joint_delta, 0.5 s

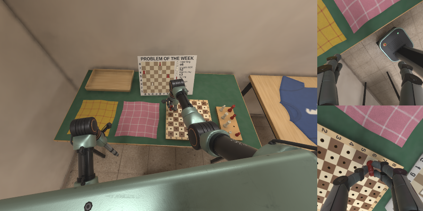R joints 30 -7 53 -4 -82 -15, 575 -169 71, 3 3 -100, 95 32 4, 6, tips 0 -11 145, 12 12 146, -12 12 146. L joints -11 -2 122 -2 -111 43, 346 232 158, 0 0 -100, -72 -70 0, 126, tips 0 75 145, 12 -74 147, -12 -74 147. Torso joints 861. Base. Head -9 57. Camera 122 -10 829, 53 -8 -84, -15 -99 0

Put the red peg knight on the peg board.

R509502461502529502494t500514494i500487495m500489496 B500500500
